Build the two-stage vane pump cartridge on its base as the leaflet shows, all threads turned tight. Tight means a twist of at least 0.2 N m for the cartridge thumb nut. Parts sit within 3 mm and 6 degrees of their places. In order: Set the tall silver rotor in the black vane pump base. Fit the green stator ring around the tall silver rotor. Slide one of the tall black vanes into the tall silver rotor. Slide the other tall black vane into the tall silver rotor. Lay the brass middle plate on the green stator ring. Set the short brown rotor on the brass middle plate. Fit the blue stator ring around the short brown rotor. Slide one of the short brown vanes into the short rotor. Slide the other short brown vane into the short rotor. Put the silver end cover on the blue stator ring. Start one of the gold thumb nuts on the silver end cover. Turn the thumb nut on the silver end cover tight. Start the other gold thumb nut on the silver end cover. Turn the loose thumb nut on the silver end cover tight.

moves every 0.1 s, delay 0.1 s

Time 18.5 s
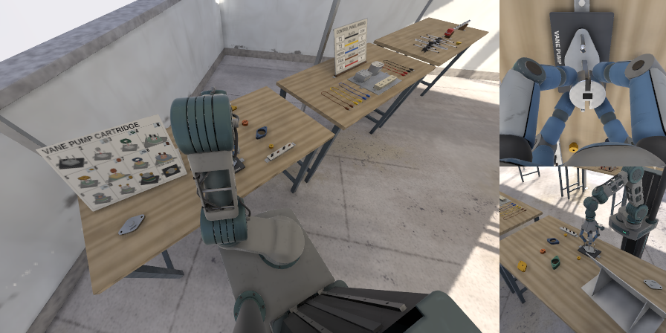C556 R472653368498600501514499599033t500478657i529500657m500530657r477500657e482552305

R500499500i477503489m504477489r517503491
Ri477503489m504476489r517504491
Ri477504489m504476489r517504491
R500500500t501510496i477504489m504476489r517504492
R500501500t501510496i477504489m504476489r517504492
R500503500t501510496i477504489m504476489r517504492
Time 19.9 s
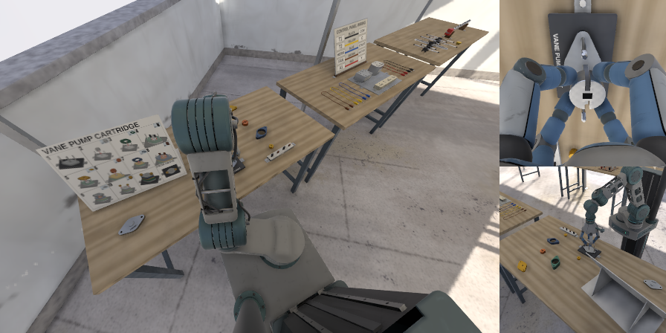C556 R472658368498600501514499599033t500478657i529500657m500530657r477500657e481553307

R500506500t501510496i477504489m504476489r516504492
R500506500t501510496i477504489m504476489r516504492
R500505500t501510496i476504489m504476489r516504492
R500505500t501510496i476504489m504476489r516504493
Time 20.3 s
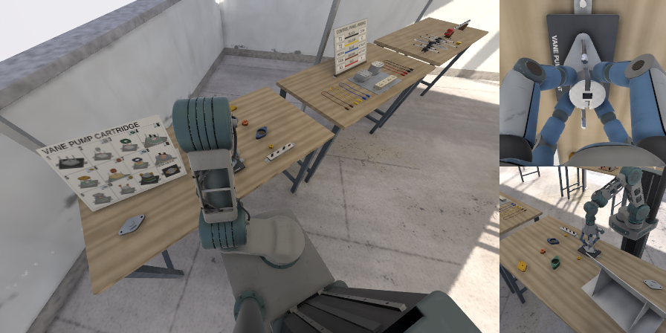C556 R472660368498600501514499599033t500478657i529500657m500530657r477500657e481554308

R500505500t501510496i476504489m504476489r516504493
R500505499t501510496i477504489m504476489r516504493
R500505500t501510496i477504489m504476489r516504492
R500505500t501509496i476504489m505476489r516504492
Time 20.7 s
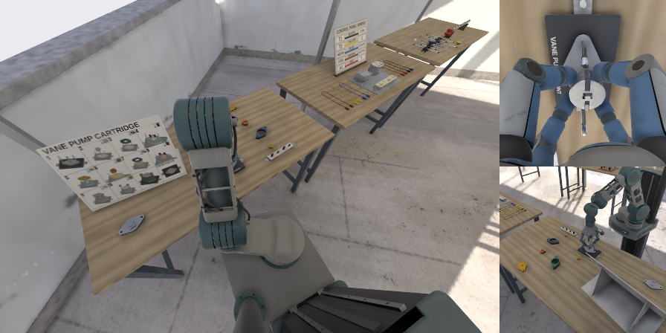C556 R472663368498600501514499599033t500478657i529500657m500530657r476500657e481555310

R500505500t501509496i476504489m505476489r516504493
R500505500t501509496i476504489m505476489r516504493
R500505500t501509496i477504489m505476489r516504493
R500506500t501509496i477504489m505476489r516505492
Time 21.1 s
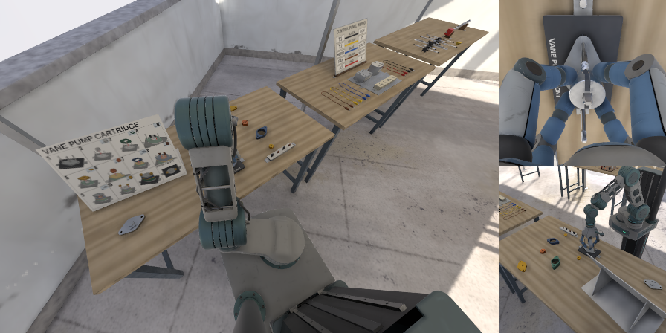C556 R472665368498600501514499599033t500478657i529500657m500530657r476500657e481555311

R500506500t501509496i476504489m505476489r516505493
R500505500t501509496i476504489m505476489r516505493
R500505500t501509496i477505489m505476489r516505493
R500505500t501509496i477505489m505476489r516505493
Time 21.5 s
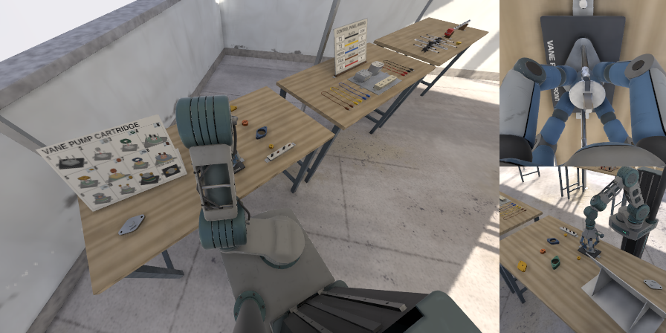C556 R472668368498600501514499599033t500478657i529500657m500530657r476500657e481556313

R500505500t501509496i477505489m505476489r516505493
R501505499t501509496i476505489m505476489r516505493
R501505499t501509496i476505488m505476488r516505492
R500503500t501509496i477505489m505476488r515505492
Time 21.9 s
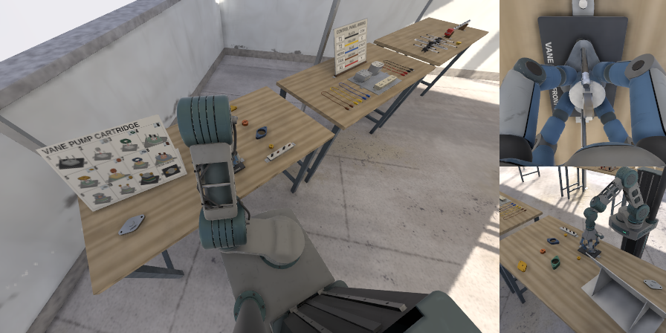C556 R472670368498600501514499599033t500478657i529500657m500530657r477500657e481557314

Rt501509496i477505489m505476489r515505493
R500499500t501509496i476505489m505476489r515505493
Rt501509496i476505489m505476489r515505493
Rt501509496i476505489m505476489r515505493
Rt501509497i476505489m505476489r515505493
Rt501509497i476505489m505476489r515505493
Rt501509496i476505489m505476489r515505493
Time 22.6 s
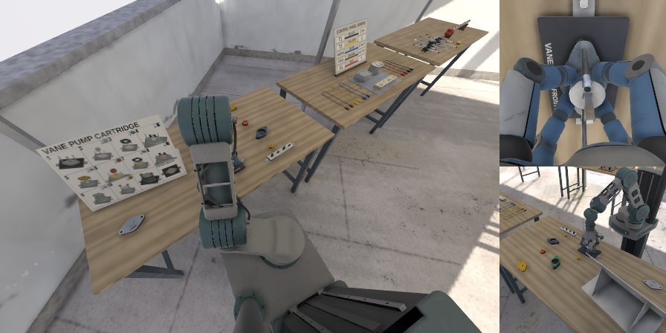C556 R472671368498600501514499599033t500478657i529500657m500530657r476500657e481557314

R500500500t501505498i487503495m503486495r508503497
Rt500501500i499500500m500499500r501500500
Rt500498500i502500500m500502500r498500500
Rt500496500i504500500m500504500r496500500
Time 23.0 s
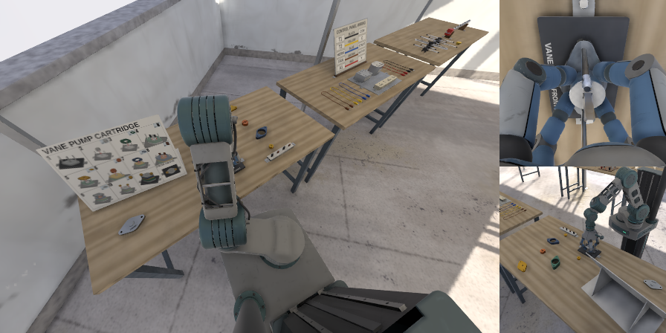C556 R472671368498600501514499599035t500477658i530500658m500532658r476500657e480557314

Rt500488499i509500499m500508499r490500499
Rt500475499i522500499m500522499r475500499
Rt500479500i516500500m500516500r479500500
Rt500487500i509500500m500508500r486500500
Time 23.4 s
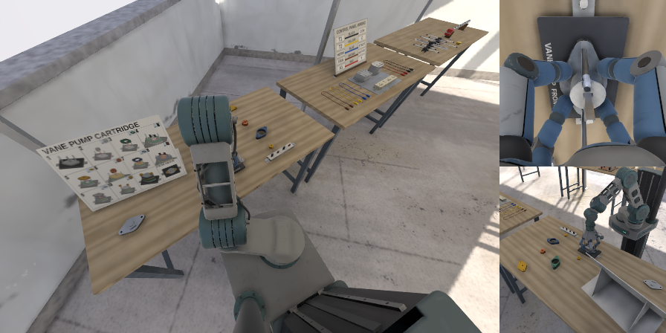C556 R472671368498600501514499599065t500460657i543500657m500544658r461500657e480557314

hold
hold
R500495500
R500485500
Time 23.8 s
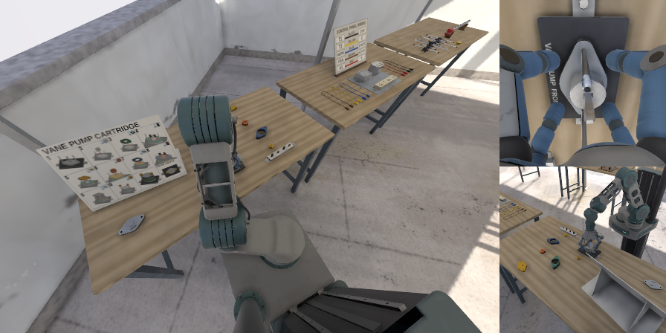C556 R472670368498600501514499599077t500453657i548500658m500548658r453500657e480557314

R501471501502498502500
R502456502507496504500
R505447508514494506500
R508446518523491509500
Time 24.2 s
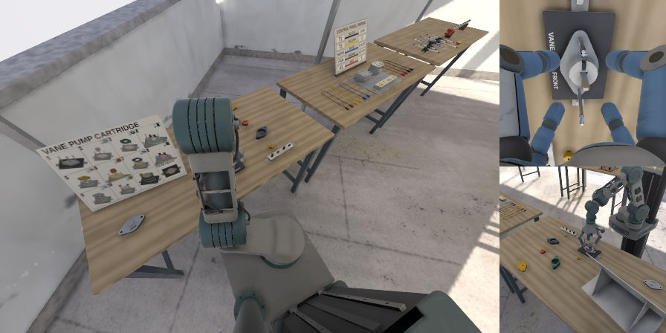C556 R473653370493599512509489599076t500452657i548500658m500548658r453500657e483551301

R511456531529489509500
R511472545531488506500
R507489555527488502500
R501504560519488497500
